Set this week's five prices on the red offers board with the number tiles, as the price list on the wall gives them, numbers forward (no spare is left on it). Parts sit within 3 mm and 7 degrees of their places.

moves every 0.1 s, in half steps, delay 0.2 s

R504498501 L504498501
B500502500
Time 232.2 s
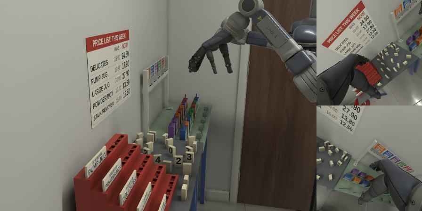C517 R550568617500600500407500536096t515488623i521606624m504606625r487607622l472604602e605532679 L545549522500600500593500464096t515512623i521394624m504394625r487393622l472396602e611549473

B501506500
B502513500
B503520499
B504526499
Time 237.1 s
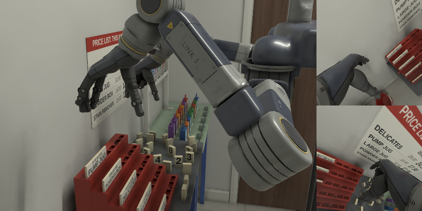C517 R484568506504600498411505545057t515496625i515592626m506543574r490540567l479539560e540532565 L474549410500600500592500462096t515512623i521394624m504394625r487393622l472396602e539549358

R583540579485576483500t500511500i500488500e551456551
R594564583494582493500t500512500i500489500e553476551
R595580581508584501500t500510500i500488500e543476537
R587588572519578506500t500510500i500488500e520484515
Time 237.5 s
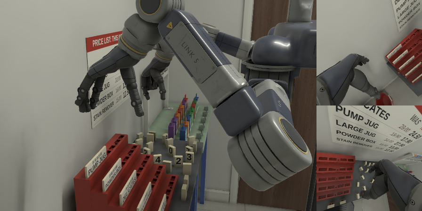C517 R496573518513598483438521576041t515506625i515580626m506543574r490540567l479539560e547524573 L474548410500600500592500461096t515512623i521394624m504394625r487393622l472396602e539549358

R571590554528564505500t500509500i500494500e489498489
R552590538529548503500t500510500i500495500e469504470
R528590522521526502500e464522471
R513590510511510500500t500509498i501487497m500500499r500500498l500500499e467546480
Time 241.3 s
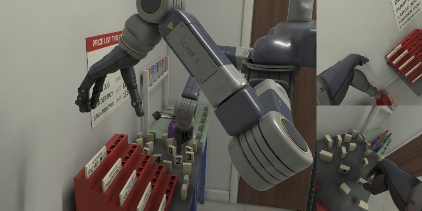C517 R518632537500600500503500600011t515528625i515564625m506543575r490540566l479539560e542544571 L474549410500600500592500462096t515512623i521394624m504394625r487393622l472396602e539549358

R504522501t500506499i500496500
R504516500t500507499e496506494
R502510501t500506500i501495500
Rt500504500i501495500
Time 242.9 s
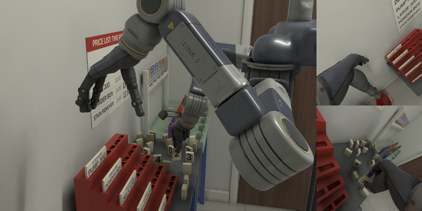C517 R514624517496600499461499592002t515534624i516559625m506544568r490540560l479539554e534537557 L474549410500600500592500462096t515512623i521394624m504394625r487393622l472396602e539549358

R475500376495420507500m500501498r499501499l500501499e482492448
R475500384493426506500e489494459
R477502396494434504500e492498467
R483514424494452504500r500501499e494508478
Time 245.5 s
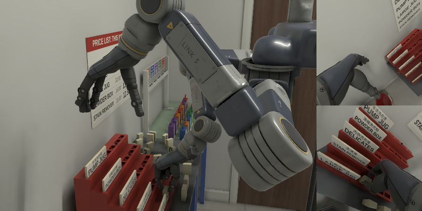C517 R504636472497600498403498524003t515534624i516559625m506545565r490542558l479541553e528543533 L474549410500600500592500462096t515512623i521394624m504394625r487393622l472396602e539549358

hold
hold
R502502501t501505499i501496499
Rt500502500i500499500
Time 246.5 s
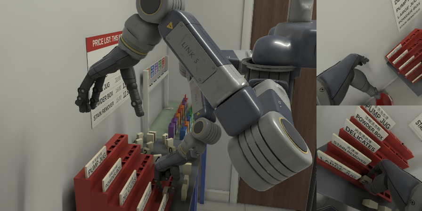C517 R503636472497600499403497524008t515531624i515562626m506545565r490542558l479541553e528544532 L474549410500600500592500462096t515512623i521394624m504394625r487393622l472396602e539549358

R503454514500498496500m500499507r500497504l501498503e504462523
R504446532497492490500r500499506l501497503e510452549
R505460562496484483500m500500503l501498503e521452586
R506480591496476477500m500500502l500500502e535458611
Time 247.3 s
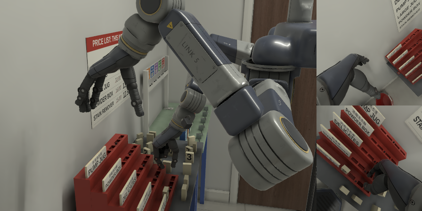C517 R506625495519598499402519502010t515529624i515565626m507544573r490540565l479538558e536529558 L474549410500600500592500461096t515512623i521394624m504394625r487393622l472396602e539548358

R513500622503452488500e573486577
R516500625502452494500e581498578
R518500628499452502500e593514580
R520500627496452509500e614550587
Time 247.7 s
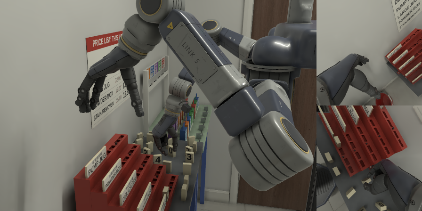C517 R508625523530595509410531469010t515529624i515565626m507543574r490540566l478538559e551523578 L474549410500600500592500462096t515512623i521394624m504394625r487393622l472396602e539549358

R520498622495458513500e624568578
R519500613492468514500e614566555
R515508586493476512500e586558533
R510518556494482509500e550550516
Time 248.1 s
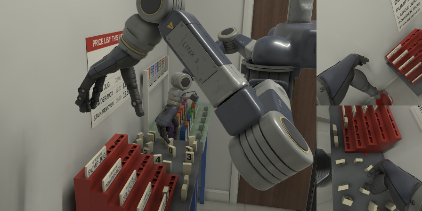C517 R511625553518598513423522440010t515529624i515565626m507543574r490540566l478538559e582535598 L474548410500600500592500462096t515512623i521394624m504394625r487393622l472396602e539549358

R504526527
R501530509
R502520501
R503506499
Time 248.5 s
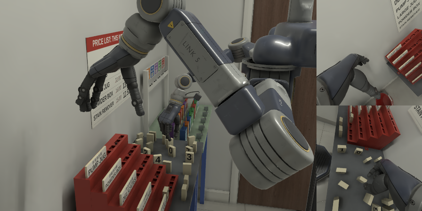C517 R512629561513598511428517433010t515529624i515565626m507543574r490540566l478538559e589542600 L474548410500600500592500462096t515512623i521394624m504394625r487393622l472396602e539548358

hold
hold
hold
hold
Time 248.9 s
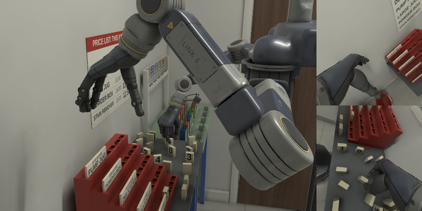C517 R512631561513598512428518433010t515529624i515565626m507543574r490540566l478538559e588544600 L474548410500600500592500461096t515512623i521394624m504394625r487393622l472396602e539548358

hold
R500506500
R498516499
R500526500
R502530501
R502528501
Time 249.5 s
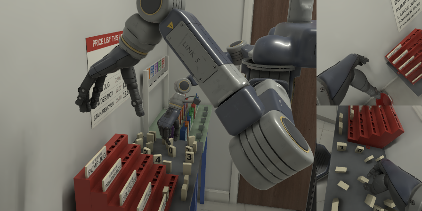C517 R512634561513598512428518433010t515529624i515565626m507543574r490540566l478538559e587545600 L474548410500600500592500462096t515512623i521394624m504394625r487393622l472396602e539548358

R502522501t500504500i501495500e494514498
R503514499t500505500i501494500e496508499
R503508499t500505500i501494500e498506499
Rt500505500i501494500e498504499
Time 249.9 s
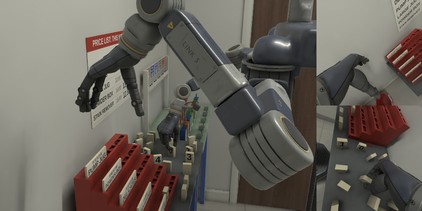C517 R512639561513598512428518433007t515531624i515563626m507543574r490540566l478538559e586549600 L474548410500600500592500462096t515512623i521394624m504394625r487393622l472396602e539548358

R502502501t500502499i500496499
R502500501t500506498i501492497m500500498r500500498l501501499
R503496499499496502500t501507497m500500497r500500497l501501497
R503484488497484501500t501510498i501492498m500500497
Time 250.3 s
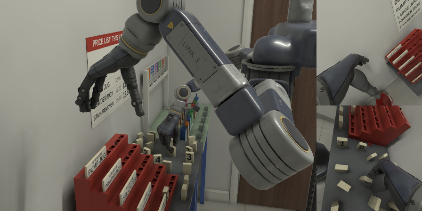C517 R512640561513598512428518433004t515532625i516558626m507543574r490540566l479539559e586550600 L474548410500600500592500462096t515512623i521394624m504394625r487393622l472396602e539548358

R503468475498468499500t501509498m500500497r500500497e488498497
R503442456496442499500m500500497r500500497l500500498e470486494
R504420432494418498500i502491497m500500497l500500498e455488488
R502424410493402495500m500500497r500500497l500500498e427492477
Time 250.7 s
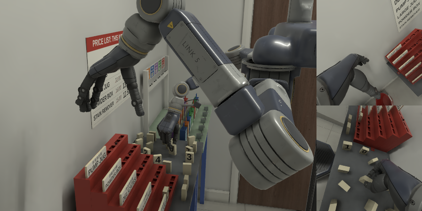C517 R512633555510599513447516417002t515534624i516559626m507544570r490540562l479539556e584549599 L474548410500600500592500462096t515512623i521394624m504394625r487393622l472396602e539549358

R501444397493396495500e397496461
R499470390494394493500i501491497m500500497r500501498l500501498e383504442
R499486390497396492500e373510419
R501498390499396491500e378510401
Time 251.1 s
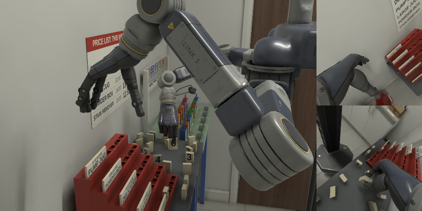C517 R512621537503599514512513402002t515534624i516559626m507544567r490540560l479540554e570548594 L474549410500600500592500462096t515512623i521394624m504394625r487393622l472396602e539549358

R501502395499396491500m500501499r499501498l500501499e386510383
R501502408499402491500e403504377
R502508425500412494500e429500387
R504528452501436498500
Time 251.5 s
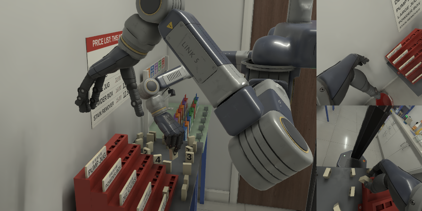C517 R511621513499599514579509440003t515534624i516559626m507544565r490542558l478541552e544549573 L474549410500600500592500462096t515512623i521394624m504394625r487393622l472396602e539548358

R503548475503462499500
R503548493500482500500
R503536499
R502518501
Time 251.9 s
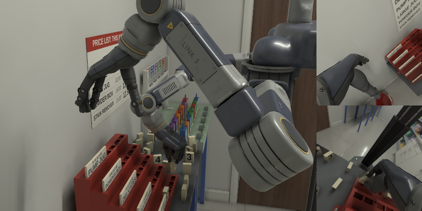C517 R511628503496599514597507478003t515534624i516558626m507545565r490542557l478541552e533552554 L474549410500600500592500462096t515512623i521394624m504394625r487393622l472396602e539548358

hold
hold
hold
hold
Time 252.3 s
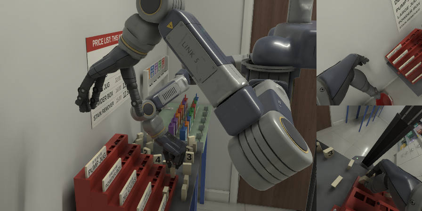C517 R511632503496599513597507479003t515534624i516558626m507545565r490542557l478541552e533555552 L474549410500600500592500461096t515512623i521394624m504394625r487393622l472396602e539548358

hold
R502502501501502498500
R498506499500504494500
R497508497501506492500
R499508497
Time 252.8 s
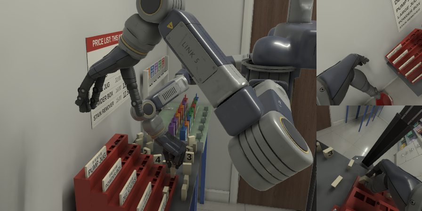C517 R511632503496599514597507478003t515534624i516558626m507545565r490542557l478541552e533556552 L474548410500600500592500462096t515512623i521394624m504394625r487393622l472396602e539548358

R501508498
R503504497
R503502499497500501500
R503502503488500504500e506498517
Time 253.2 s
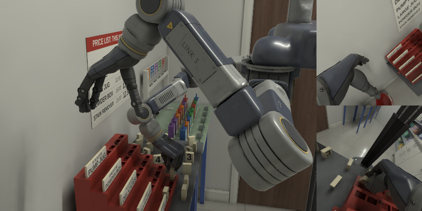C517 R510634503501599514597503476003t515534624i516558626m507545565r490542557l478541552e533558549 L474549410500600500592500462096t515512623i521394624m504394625r487393622l472396602e539548358

R504504510481500505500
R506506513483500504500
R505508509490500503500
R503508503
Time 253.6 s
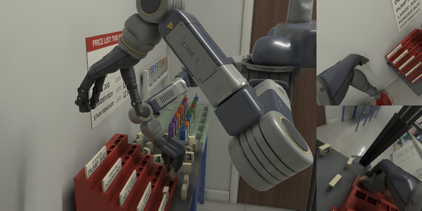C517 R510635503498600505597503475003t515534624i516558626m507545565r490542557l478541552e535558555 L474549410500600500592500461096t515512623i521394624m504394625r487393622l472396602e539548358

hold
hold
hold
hold
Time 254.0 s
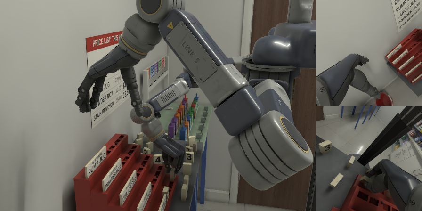C517 R511637504497600502597503475003t515534624i516558626m507545565r490542557l478541552e535559556 L474549410500600500592500462096t515512623i521394624m504394625r487393622l472396602e539548358

R504500501t501504499i501495499
Rt500501500i500499500
R502500501t500499500i500501500
R502498501t500497500i500503500
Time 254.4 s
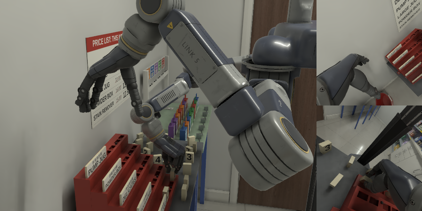C517 R511637504497600502597503475003t515534625i516559626m507545565r490542557l478541552e535559556 L474549410500600500592500462096t515512623i521394624m504394625r487393622l472396602e539548358

Rt500496500i499504500
R502494501t500495500i499506500m500500502r500499502l500500501
R502484501t500498500m500498504r500499504l500500503
R505472498i500502499m500499503
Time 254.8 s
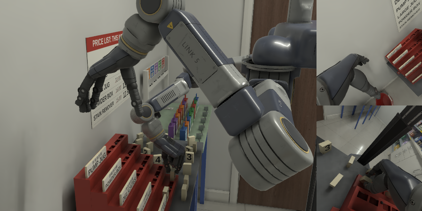C517 R511636504498600502597503475007t515531625i516561626m507545565r490542557l478541552e535559555 L474549410500600500592500462096t515512623i521394624m504394625r487393622l472396602e539548358

R510464485498500499500m500500502l501498505
R516462466m500500502r500500502l501498503e490484487
R527476440499498497500r500500502l500499502e486490471
R535490419m499500502r500500502l500500502e482504454
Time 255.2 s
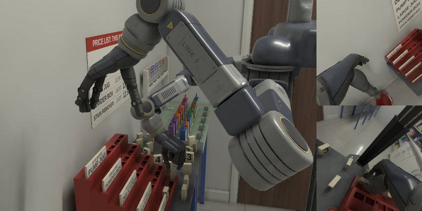C517 R511631502498600502597503475011t515529625i515565625m507544568r490541561l478541555e535557556 L474549410500600500592500462096t515512623i521394624m504394625r487393622l472396602e539548358

R534498421499498497500m499500502r500500502e485508453
R527502438497498497500m500500502r500500502e490508461
R516510466m500500502r500500502l501500501
R508516486m500500502
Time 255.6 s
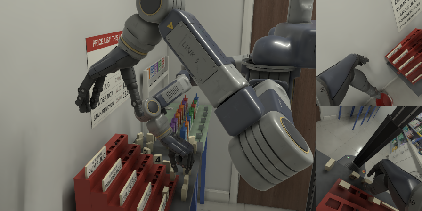C517 R518628485500600501597500477011t515529625i515565625m506543571r490541564l478539559e532557546 L474549410500600500592500462096t515512623i521394624m504394625r487393622l472396602e539548358

R505512498m500500502
Rm500500502
hold
hold
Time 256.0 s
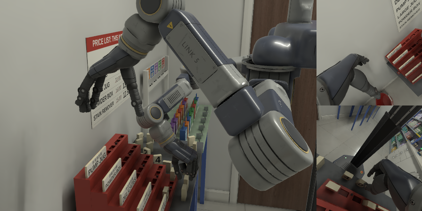C517 R520631481501600500597500477011t515529625i515565625m506543573r490541565l479539559e531559545 L474548410500600500592500461096t515512623i521394624m504394625r487393622l472396602e539548358

R500506500
R498516499
R500524500
R502528501
R503528503
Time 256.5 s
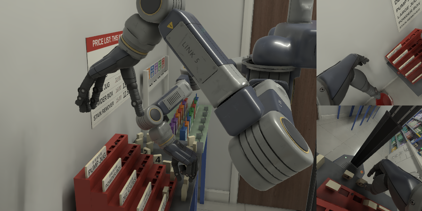C517 R519632481501600500597499477011t515529625i515565625m506543574r490541565l479539559e532560544 L474549410500600500592500462096t515512623i521394624m504394625r487393622l472396602e539548358

R503524503t500505500i500497500
R502514501t500506500i500496500
R503508499t500506500i500496500
Rt500506500i500496500
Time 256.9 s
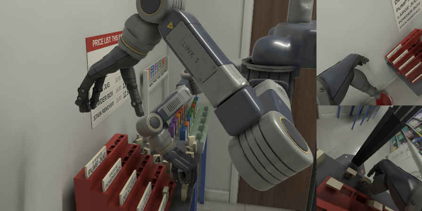C517 R519639481501600500597499477008t515531625i516564625m506543574r490541565l479539559e532564543 L474549410500600500592500462096t515512623i521394624m504394625r487393622l472396602e539548358

Rt500505499i501495500
Rt500502499i500498499
R501494503499502502500t500506498i501494498m500500498r500500499l500500499
R500484504501514503500t501507497i501493497m500500497r500500497l500500497e500484517
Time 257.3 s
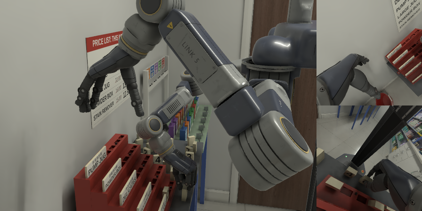C517 R519640481501600500597499477002t515535625i516561626m506543574r490541565l479539559e532564542 L474549410500600500592500462096t515512623i521394624m504394625r487393622l472396602e539548358

R500468506504532506500t501508497i501493498
R497444512507558509500m500500497r500500497
R495422517511582511500m500500497r500500497l501501498e523452587
R489422522514598512500t500507498m500500497l501501498e525436581
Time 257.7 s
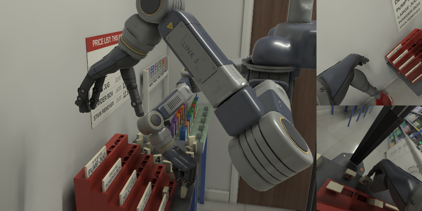C517 R519636482498600502594502465001t515536624i516560625m506543572r490541563l478540557e533561547 L474549410500600500592500462096t515512623i521394624m504394625r487393622l472396602e539548358

R483438526518604509500m500500497r500501497l501501498e528432570
R477462532517606505500m500500497l500500498e528440554
R472484536515606500500e525450540
R469496539508606497500m500501498r500501498l500501498e525456534
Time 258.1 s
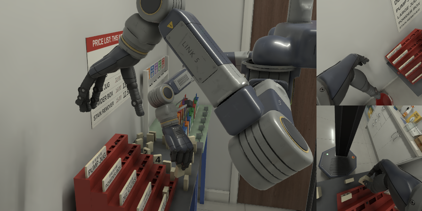C517 R515620488496598517540517410001t515536624i516561625m507544568r490541560l479541554e540545567 L474548410500600500592500461096t515512623i521394624m504394625r487393622l472396602e539548358

R470500542501606496500e528456533
R472500543496602499500e530456532
R473498541491598501500e528446522
R479498537490588504500e522448511
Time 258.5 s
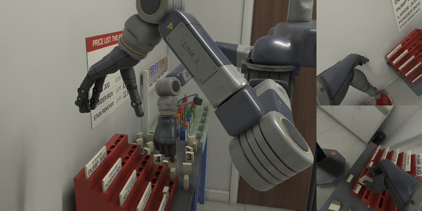C517 R509619495513597520472523407002t515536624i516561625m507544566r490542558l478541553e544537573 L474549410500600500592500462096t515512623i521394624m504394625r487393622l472396602e539549358

R486498529488574508500e522472515
R490500524490568509500e522520526
R491500522492572510500e526570538
R492500520492576514500e526610536
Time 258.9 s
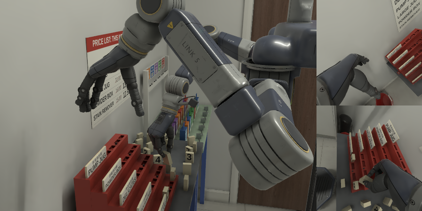C517 R504619502517599502420515442002t515536624i516561625m507545565r490542557l478542552e550528578 L474548410500600500592500461096t515512623i521394624m504394625r487393622l472396602e539548358

R490498520495576517500e518606520
R491498516498570516500e495574491
R496504511499560513500e482548480
R498516506499536508500
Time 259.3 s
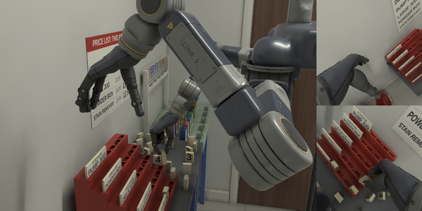C517 R501619507505599489400504493002t515536624i516561625m507545565r490542557l478542552e555547585 L474548410500600500592500461096t515512623i521394624m504394625r487393622l472396602e539548358

R499520502500514504500t502507499m500500499
R504516501502504501500
hold
hold
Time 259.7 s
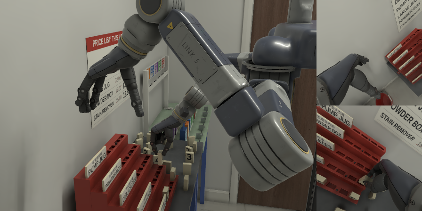C517 R499621508495599488402498522002t515536624i516561625m507545565r490542557l478542552e553555582 L474549410500600500592500462096t515512623i521394624m504394625r487393622l472396602e539549358

hold
hold
hold
R500502500
R499508497
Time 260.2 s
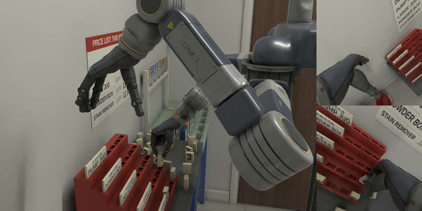C517 R500622508495599489403498522002t516536625i516561625m507545564r490542557l478542552e553556581 L474549410500600500592500462096t515512623i521394624m504394625r487393622l472396602e539549358

R501510496
R503508499
R502506501
R502504505
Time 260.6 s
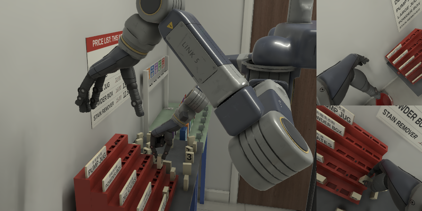C517 R499624507495599488403498522002t516536625i516561625m507545564r490542557l478542552e552557581 L474549410500600500592500462096t515512623i521394624m504394625r487393622l472396602e539549358

R503502503504498500500
R503504497512500498500
R501506492518500499500e464488466
R499506491516500498500t500507498
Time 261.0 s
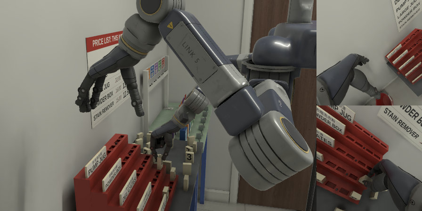C517 R499625507496600492402498522002t516536625i516561625m507545564r490542557l478542552e551557579 L474548410500600500592500462096t515512623i521394624m504394625r487393622l472396602e539549358

R500508496510500497500
R503508499
hold
hold
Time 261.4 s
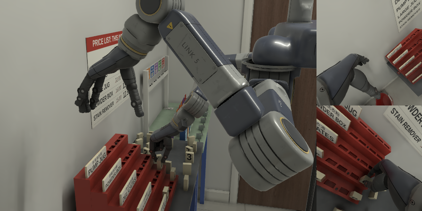C517 R499627506498600501402497521002t516536625i516561625m507545564r490542557l478542552e546556574 L474549410500600500592500462096t515512623i521394624m504394625r487393622l472396602e539548358

hold
hold
R502502501t500504499i500496499
Rt500501500i500499500
Rt500499500i500501500
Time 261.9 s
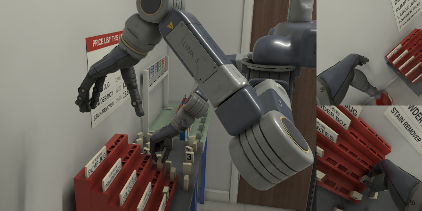C517 R499627506497600500402497521002t515536625i515561625m507545564r490542557l478542552e546556574 L474549410500600500592500461096t515512623i521394624m504394625r487393622l472396602e539548358

R502500501t500497500i500503500
R502498501t500496500i500504500
R502494501t500496500i500504500
R503482503t500495500i500501500m500500502r500500502l500499502
R506466507500498500500r500499504
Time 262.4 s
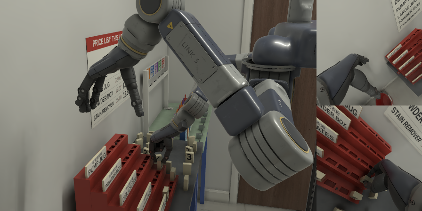C517 R499627506497600500402497521008t515532625i516565625m507545564r490542557l478542552e546556574 L474549410500600500592500462096t515512623i521394624m504394625r487393622l472396602e539548358

R516444524501490498500t500498500m500497505l501498503e521456532
R531428547500478496500m500498505l500499503e553438560
R547440575499464491500m500500503r500500502e598432589
R560464597498454488500m500500503r500500502l500500502e636430591
